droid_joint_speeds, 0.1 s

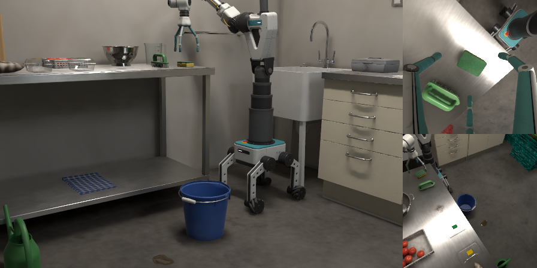R joints -17 136 18 114 -54 65 115, 442 -258 1004, 0 0 -100, -13 99 0, 157, tips 0 -85 200, 74 42 200, -74 42 200. Torso joints 290. Base. Camera 2004 1953 1050, -60 -77 -21, -79 61 1

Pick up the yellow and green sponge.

[-0.16, 0.00, -0.06, 0.07, -0.13, -0.22, 0.07, 0.13, 0.000, 0.059, -0.002, -0.044, -0.021, 0.001, 0.044, -0.021, 0.001, 0.000, 0.000, 0.000, 0.00]
